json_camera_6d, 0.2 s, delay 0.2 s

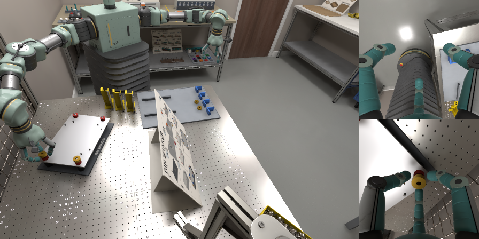R -548 136 793, -5 71 70, -98 11 -17, 35, tips 0 -25 147, 22 12 146, -22 13 147. L 215 -409 1303, -5 72 69, 51 61 -60, 94, tips 0 55 146, 47 -27 147, -47 -27 147. Base. Camera 767, 6 -72 -69
{"right": {"position": [-0.548, 0.136, 0.793], "rotation": [0.198, 0.691, -0.695, -0.979, 0.106, -0.174], "gripper": 0.035, "thumb": [0.000, -0.025, 0.147], "index": [0.022, 0.012, 0.146], "middle": [-0.022, 0.013, 0.147]}, "left": {"position": [0.215, -0.409, 1.303], "rotation": [0.856, -0.324, 0.404, 0.515, 0.612, -0.601], "gripper": 0.094, "thumb": [0.000, 0.055, 0.146], "index": [0.047, -0.027, 0.147], "middle": [-0.047, -0.027, 0.147]}, "base": [0.000, 0.000, 0.000]}

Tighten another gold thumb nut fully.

{"right": {"position": [-0.549, 0.136, 0.793], "rotation": [0.930, 0.295, -0.220, -0.364, 0.636, -0.681], "gripper": 0.024, "thumb": [0.000, -0.020, 0.147], "index": [0.018, 0.010, 0.146], "middle": [-0.017, 0.010, 0.147]}, "left": {"position": [0.215, -0.409, 1.303], "rotation": [0.856, -0.324, 0.403, 0.515, 0.612, -0.600], "gripper": 0.093, "thumb": [0.000, 0.055, 0.146], "index": [0.048, -0.028, 0.147], "middle": [-0.047, -0.027, 0.146]}, "base": [0.000, 0.000, 0.000]}
